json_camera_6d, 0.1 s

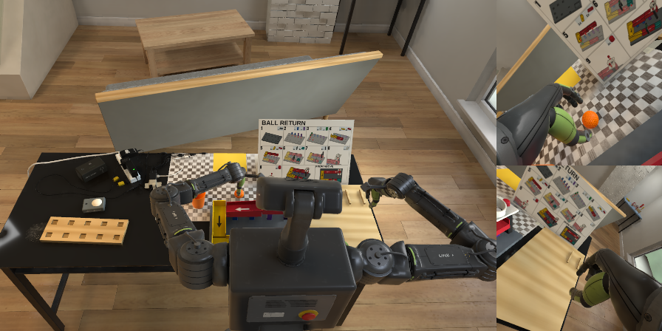R 443 127 1338, -4 71 70, -3 -70 71, 15, tips 15 26 124, 15 68 126, 6 43 74, -10 40 66, -22 39 59. L -37 90 1562, -4 70 72, -10 71 -70, 55, tips 15 -12 124, 23 -82 125, 6 -82 125, -10 -40 66, -21 -39 60. Base. Camera 1247, 5 -70 -71
{"right": {"position": [0.443, 0.127, 1.338], "rotation": [-0.998, -0.009, -0.054, -0.033, -0.702, 0.712], "gripper": 0.015, "thumb": [0.015, 0.026, 0.124], "index": [0.015, 0.068, 0.126], "middle": [0.006, 0.043, 0.074], "ring": [-0.010, 0.040, 0.066], "little": [-0.022, 0.039, 0.059]}, "left": {"position": [-0.037, 0.090, 1.562], "rotation": [0.994, 0.100, -0.036, -0.097, 0.711, -0.697], "gripper": 0.055, "thumb": [0.015, -0.012, 0.124], "index": [0.023, -0.082, 0.125], "middle": [0.006, -0.082, 0.125], "ring": [-0.010, -0.040, 0.066], "little": [-0.021, -0.039, 0.060]}, "base": [0.000, 0.000, 0.000]}

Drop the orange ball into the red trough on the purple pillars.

{"right": {"position": [0.443, 0.127, 1.338], "rotation": [-0.999, -0.009, -0.054, -0.032, -0.702, 0.712], "gripper": 0.015, "thumb": [0.015, 0.027, 0.124], "index": [0.015, 0.068, 0.126], "middle": [0.006, 0.044, 0.074], "ring": [-0.010, 0.040, 0.066], "little": [-0.021, 0.039, 0.059]}, "left": {"position": [-0.037, 0.092, 1.563], "rotation": [0.994, 0.100, -0.036, -0.097, 0.711, -0.697], "gripper": 0.055, "thumb": [0.015, -0.012, 0.125], "index": [0.023, -0.082, 0.125], "middle": [0.006, -0.082, 0.125], "ring": [-0.010, -0.040, 0.066], "little": [-0.021, -0.039, 0.060]}, "base": [0.000, 0.000, 0.000]}
